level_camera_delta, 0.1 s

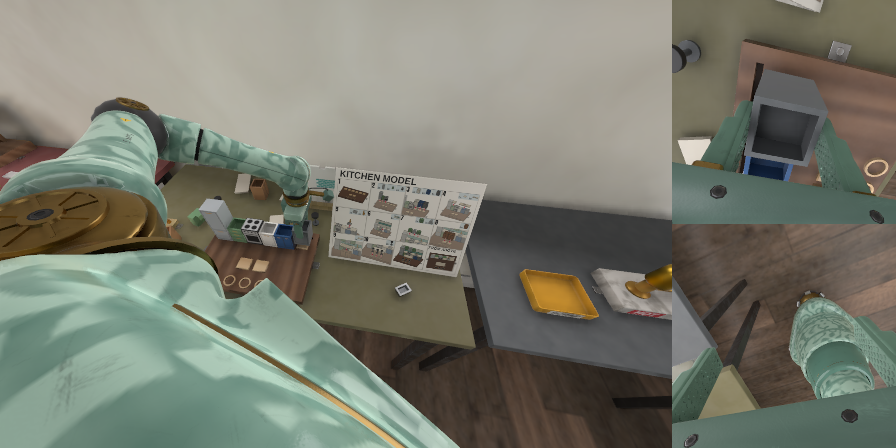R 507 365 -129, 0 100 0, -31 0 -95, 110. L -105 545 438, -1 100 0, -16 0 -99, 50. Base. Head 39 50. Camera 668, 0 77 64, 100 0 0

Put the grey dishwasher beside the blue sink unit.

R500500500 L499519501500500500494 B500500500
